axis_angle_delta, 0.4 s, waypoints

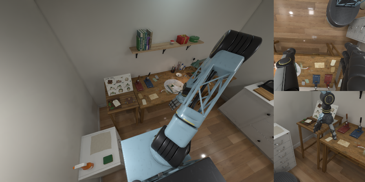R 405 -431 1175, 0 0 -100, 0 100 0, 152, tips 0 -92 176, 30 90 178, 0 90 178, -30 90 178. Base. Camera 14 179 2044, 63 -20 -75, -30 -95 0

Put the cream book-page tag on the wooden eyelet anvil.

position: 0.0 0.0 0.0
base: 1.8 0.0 0.0
